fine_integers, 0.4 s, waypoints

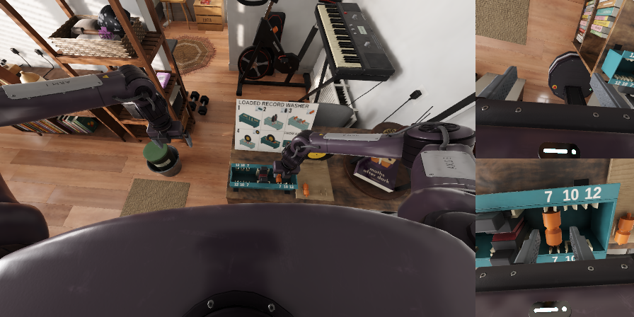R 394 -231 860, 0 0 -100, -8 -100 0, 44. L 477 235 1052, 0 0 -100, 0 -100 0, 110. Base. Camera 121 -3 1607, 45 -2 -89, -5 -100 0
39362,-23137,85983,-31368,1325,-13,4382,47657,23536,105158,31403,3,-45,11000,0,0,0

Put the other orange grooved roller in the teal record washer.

36987,-31034,91983,-31366,1398,-7,4982,47607,23459,105242,31404,7,-18,11000,6,-5,0
